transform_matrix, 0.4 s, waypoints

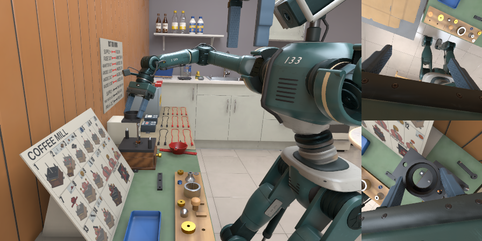R 558 -253 994, 33 31 -89, 67 -74 0, 66. L 350 261 1248, 0 0 -100, 0 -100 0, 110. Base. Camera 533 688 1224, -16 -95 -26, -99 16 3
right matrix: 0.662 0.670 0.335 0.558 0.596 -0.742 0.307 -0.253 0.455 -0.004 -0.891 0.994; gripper: 0.066
left matrix: 1.000 0.000 0.000 0.350 0.000 -1.000 -0.001 0.261 0.000 0.001 -1.000 1.248; gripper: 0.110
base: 0.000 0.000 0.000

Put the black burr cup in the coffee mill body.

right matrix: 0.662 0.669 0.338 0.544 0.595 -0.743 0.307 -0.306 0.457 -0.002 -0.890 1.001; gripper: 0.057
left matrix: 1.000 0.000 0.000 0.350 0.000 -1.000 0.000 0.261 0.000 0.000 -1.000 1.248
